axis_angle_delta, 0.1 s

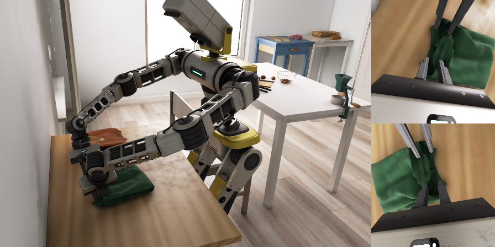R 553 18 37, -10 50 -86, 99 -5 -14, 24. L 553 114 37, -8 -50 -86, -99 -9 14, 24. Base. Camera 728 1042 710, -44 -80 -41, -88 47 3

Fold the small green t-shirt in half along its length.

right position: 1.0 0.0 -0.1; rotation: 0.04 -0.94 0.35 4.8
left position: 1.0 -0.1 0.0; rotation: -0.01 -0.91 -0.41 5.0
base: 0.0 0.0 0.0
